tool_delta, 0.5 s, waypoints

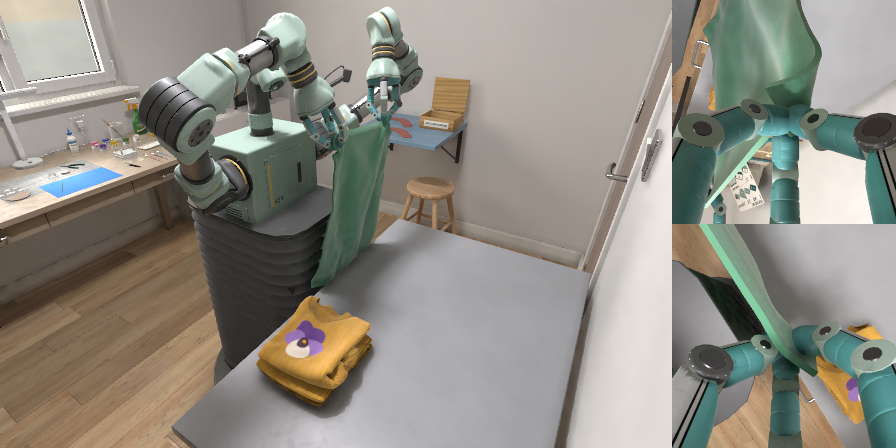R -9 289 876, 38 92 12, -6 16 -99, 0, tips 0 -5 147, 10 7 146, -4 4 148. L 121 288 1064, -1 91 -42, 91 18 38, 1, tips 0 9 144, 6 0 141, -10 -4 143. Base. Camera 1483, -1 50 87, 100 2 0

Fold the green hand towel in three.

R562543527499501500536t500526482i470482475m533479469 L438544527499498500512t500482489i479508484m524513483 B500499500
